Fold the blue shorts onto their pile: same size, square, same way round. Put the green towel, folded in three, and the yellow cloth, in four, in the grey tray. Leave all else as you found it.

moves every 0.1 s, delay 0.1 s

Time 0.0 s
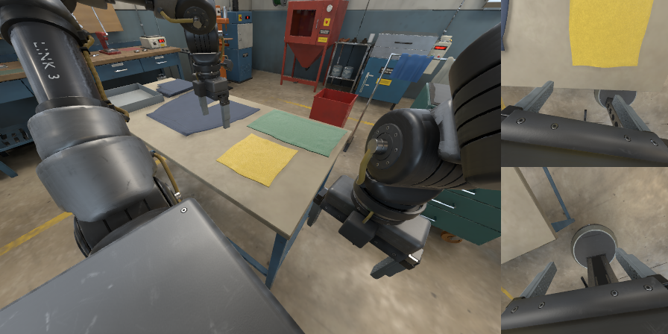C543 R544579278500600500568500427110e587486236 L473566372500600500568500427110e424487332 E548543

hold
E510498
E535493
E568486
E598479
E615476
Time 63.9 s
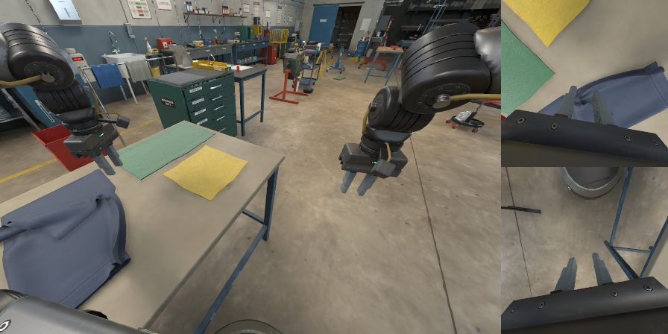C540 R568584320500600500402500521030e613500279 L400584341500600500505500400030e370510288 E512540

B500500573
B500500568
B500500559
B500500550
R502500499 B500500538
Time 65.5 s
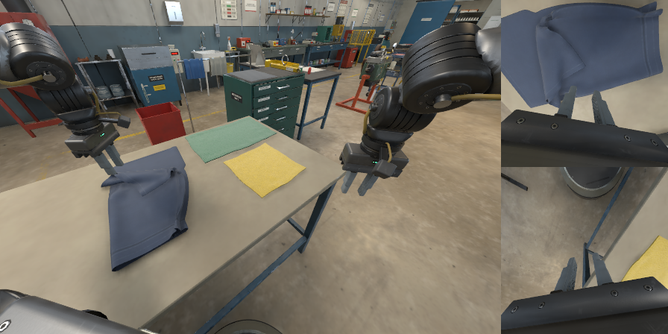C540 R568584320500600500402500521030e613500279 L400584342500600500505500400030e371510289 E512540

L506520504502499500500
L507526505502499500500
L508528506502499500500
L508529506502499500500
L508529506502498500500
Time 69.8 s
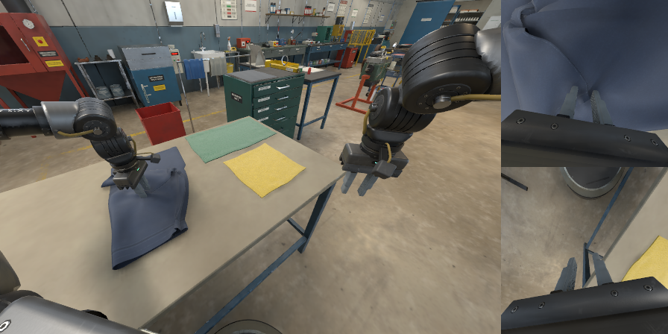C540 R568584320500600500402500521030e613500279 L406617348500600505509505401017e369529300 E512540

L499501503500500500496
L499501503
L500501503
L500501503
hold
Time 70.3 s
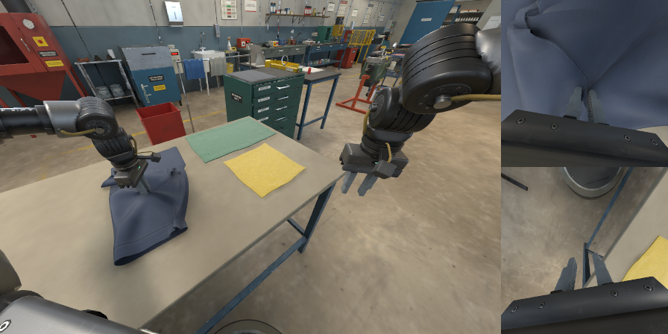C540 R568584320500600500402500521030e613500279 L406617349500600505509505400014e370529301 E512540

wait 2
L500501502501500500493
L500501503501500500493
L500501503500500500493
L500501504
hold
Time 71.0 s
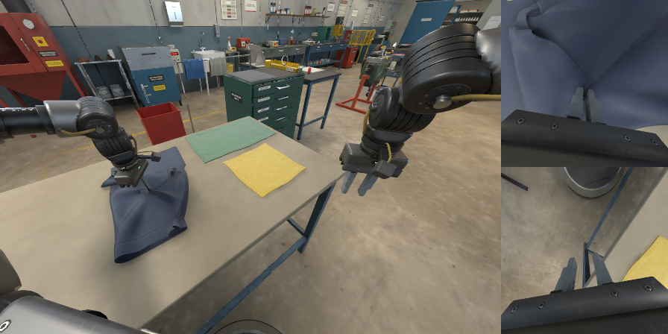C540 R568584320500600500402500521030e613500279 L406617350500600505509505401006e370529301 E512540

hold
hold
L500501501500500500490
hold
hold
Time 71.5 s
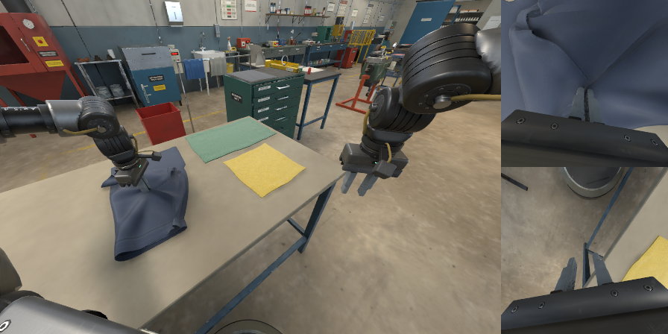C540 R568584320500600500402500521030e613500279 L406617350500600505509505401005e370529302 E512540

hold
L500498501
L500496502
L500492503
L500489503
L500487502
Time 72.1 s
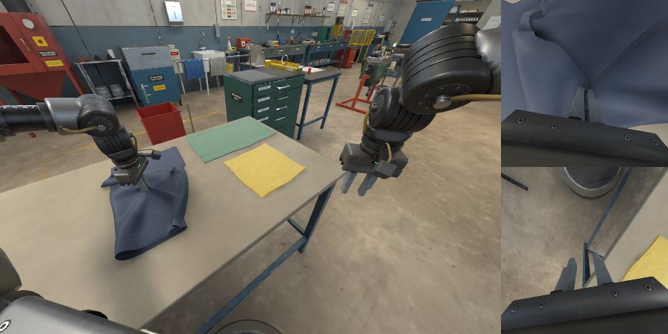C540 R569584320500600500402500521030e613500279 L406615351500600505509505401004e371528301 E512540

L500487502
L500490502
L500493502
L500496501
hold
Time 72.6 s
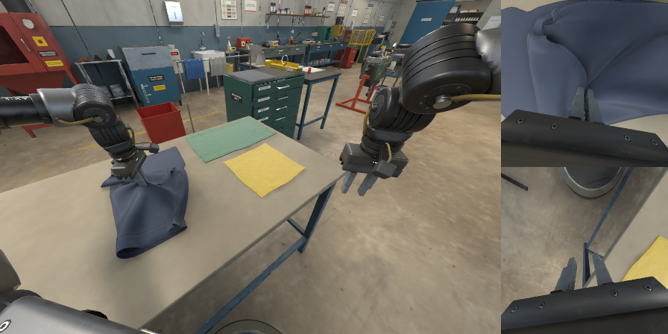C540 R568584320500600500402500521030e613500279 L406610352500600505509505401004e371526301 E512540

hold
hold
L500502500
L500505499
L500509498
L500512497
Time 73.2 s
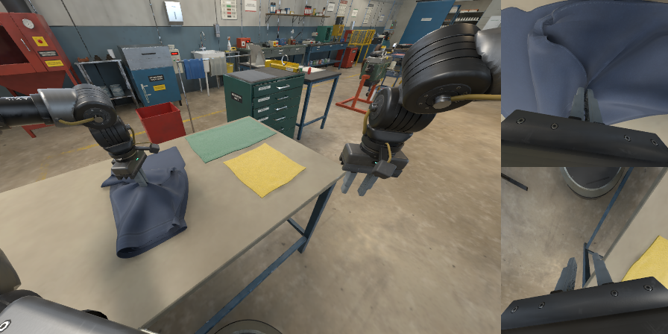C540 R568584320500600500402500521030e613500279 L406612352500600505509505401004e371527301 E512540

L500513497
L500512497
L500510498
L500508499
hold
